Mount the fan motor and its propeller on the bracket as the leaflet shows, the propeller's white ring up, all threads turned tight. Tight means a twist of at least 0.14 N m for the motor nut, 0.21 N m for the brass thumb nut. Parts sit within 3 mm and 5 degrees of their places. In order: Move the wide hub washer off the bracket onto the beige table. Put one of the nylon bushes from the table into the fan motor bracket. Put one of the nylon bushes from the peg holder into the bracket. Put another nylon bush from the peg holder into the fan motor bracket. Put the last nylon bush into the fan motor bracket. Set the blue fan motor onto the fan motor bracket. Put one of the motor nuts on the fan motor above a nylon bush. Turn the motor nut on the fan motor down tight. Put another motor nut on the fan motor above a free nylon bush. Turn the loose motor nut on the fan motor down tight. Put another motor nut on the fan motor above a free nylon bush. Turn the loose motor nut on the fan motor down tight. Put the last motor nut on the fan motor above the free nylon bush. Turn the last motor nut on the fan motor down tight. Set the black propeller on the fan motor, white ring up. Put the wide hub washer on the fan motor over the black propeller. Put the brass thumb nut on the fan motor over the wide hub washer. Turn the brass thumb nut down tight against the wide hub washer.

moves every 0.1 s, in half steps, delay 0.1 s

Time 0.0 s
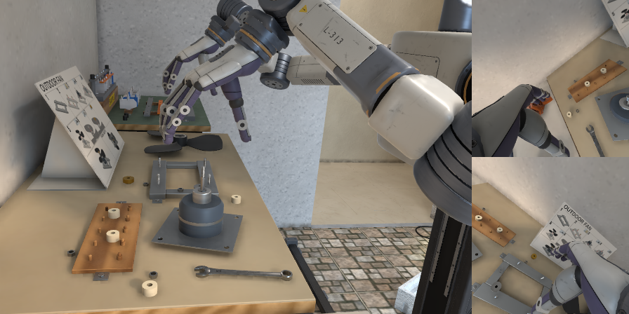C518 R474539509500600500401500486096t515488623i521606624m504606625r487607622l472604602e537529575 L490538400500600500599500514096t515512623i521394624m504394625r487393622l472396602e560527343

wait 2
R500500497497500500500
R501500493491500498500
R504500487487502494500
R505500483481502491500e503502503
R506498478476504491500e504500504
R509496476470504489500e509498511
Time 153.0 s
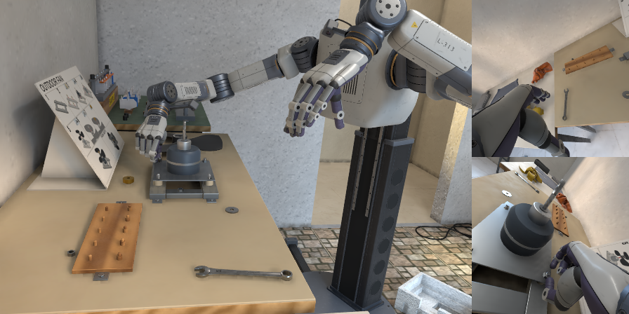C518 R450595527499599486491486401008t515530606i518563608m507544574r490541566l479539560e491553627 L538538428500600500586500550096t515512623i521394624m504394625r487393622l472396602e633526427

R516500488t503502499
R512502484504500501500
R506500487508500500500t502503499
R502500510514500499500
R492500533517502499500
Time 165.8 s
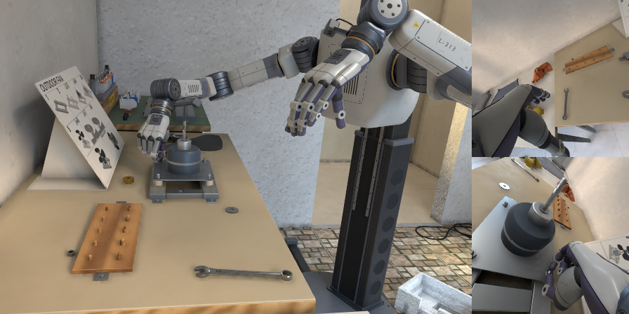C518 R451595528500600497478497402001t518535606i518558608m507544568r490540561l479540555e490552627 L538538428500600500586500550096t515512623i521394624m504394625r487393622l472396602e633526427

R501502501500530500500
R501502501500530500500t503521486i505479485l500501499e500496508
R501502501500530500500
R501502501500530500500t503522485i505478484m500500499
R501502501500530500500
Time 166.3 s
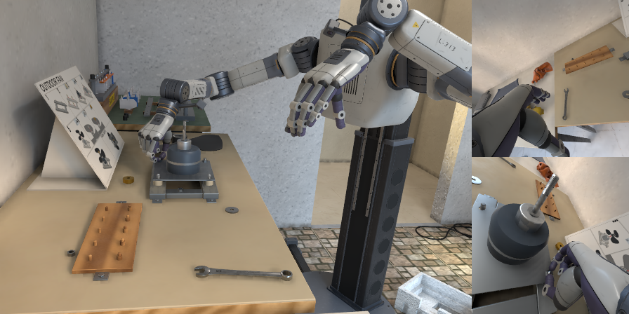C518 R451595528499600497454497411001t517535606i518558608m507544566r490541559l479541554e491552628 L538538428500600500586500550096t515512623i521394624m504394625r487393622l472396602e633526427

R501502501500530500500t504523484i506477483r499501499l500500499
R501502501500530500500
R501502501500530500500t504524483i505476482
R501502501500530500500
R501502501500530500500t505525482i506476481m500500499r500500499
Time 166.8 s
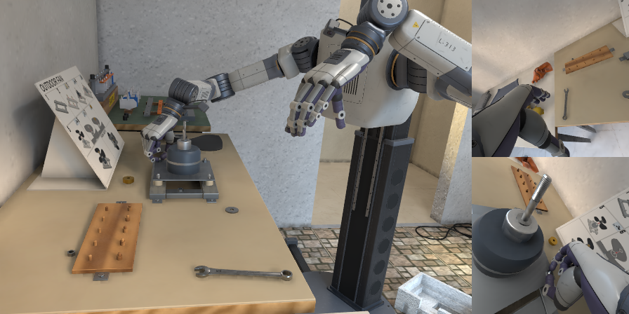C518 R451595528498600498433497426001t517535607i518558608m507544566r490542558l478541553e491554627 L538538428500600500586500550096t515512623i521394624m504394625r487393622l472396602e633526427

R501502501501530499500t505525481i506475480
R503502500501530499500
R503502500500530500500t505526480i506474479
R503502500500530500500
R501502501500530500500t505527479i506474478m500501499l500500499
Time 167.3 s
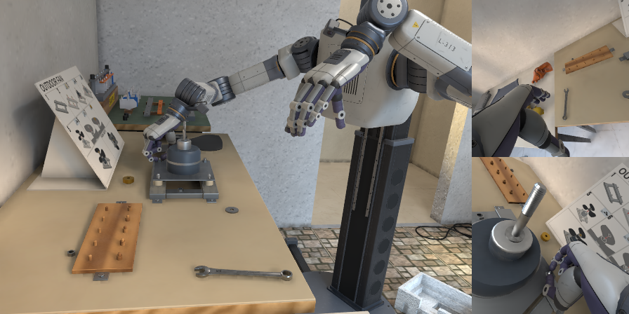C518 R451595529498600498417497444001t517535607i518559608m507544565r490542558l478541553e492556624 L538538428500600500586500550096t515512623i521394624m504394625r487393622l472396602e633526427

R503502500500530500500i507473477r500501499
R503502500500530500500t506527478i507473476
R503502500501530499500
R503502500501530499500t506528477i507472475
R501502499501524501500
